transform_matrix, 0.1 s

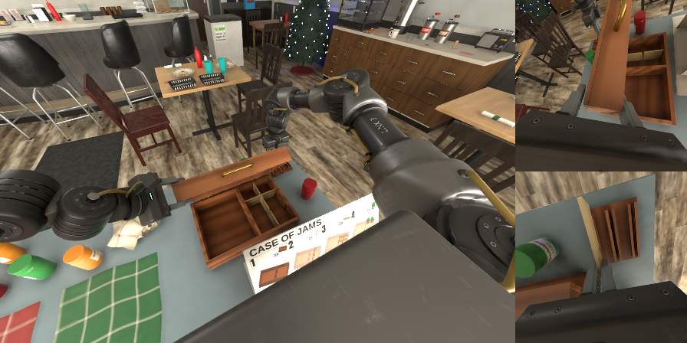R 627 -365 99, 0 0 -100, 1 -100 0, 4. L 465 35 266, 40 -68 -62, -85 -1 -53, 55. Base. Head -26 49. Camera 121 -34 671, 59 -29 -75, -43 -90 0
right matrix: 1.000 0.008 0.001 0.627 0.008 -1.000 0.004 -0.365 0.001 -0.004 -1.000 0.099; gripper: 0.004
left matrix: -0.349 -0.849 0.396 0.465 -0.736 -0.013 -0.677 0.035 0.580 -0.528 -0.620 0.266; gripper: 0.055
base: 0.000 0.000 0.000
head: -0.449 0.849

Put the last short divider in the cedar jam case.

right matrix: 1.000 0.008 -0.001 0.625 0.008 -1.000 0.005 -0.385 -0.001 -0.005 -1.000 0.123; gripper: 0.000
left matrix: -0.349 -0.849 0.396 0.465 -0.736 -0.013 -0.677 0.035 0.580 -0.528 -0.621 0.267
